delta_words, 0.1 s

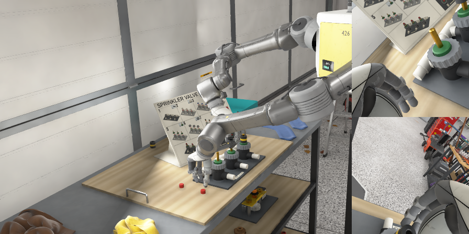R 182 600 1524, 0 100 0, 61 0 -80, 19, tips 15 31 134, 26 67 136, 7 66 136, -11 46 60. L 48 678 1336, 0 100 0, 44 0 -90, 33, tips 15 -26 134, 25 -75 135, 7 -76 136, -11 -43 71. Base. Camera 741, -2 30 95, 100 7 0

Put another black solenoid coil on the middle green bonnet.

R right 1 down 15 tipaway 0 close 15t498516495i498492497m500492497r500499500 L right 0t500500500i500499500m500500500r500500500 B500500500
